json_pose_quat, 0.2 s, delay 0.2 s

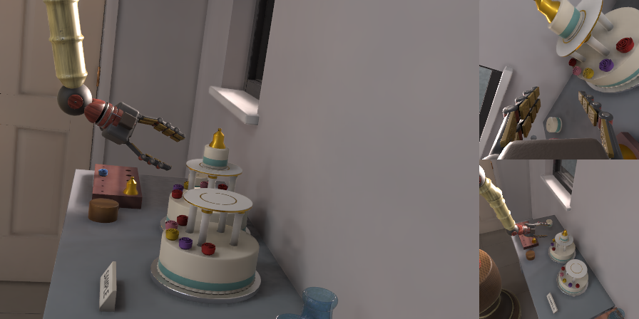R 612 -119 170, 88 -24 -41, -47 -36 -80, 78. Base. Camera -106 -1398 509, 58 78 -22, 81 -56 15
{"arm": {"position": [0.612, -0.119, 0.170], "rotation": [0.213, -0.656, 0.524, -0.500], "gripper": 0.078}, "base": [0.000, 0.000, 0.000]}

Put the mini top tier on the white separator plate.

{"arm": {"position": [0.648, -0.081, 0.162], "rotation": [0.184, -0.763, 0.461, -0.415]}}
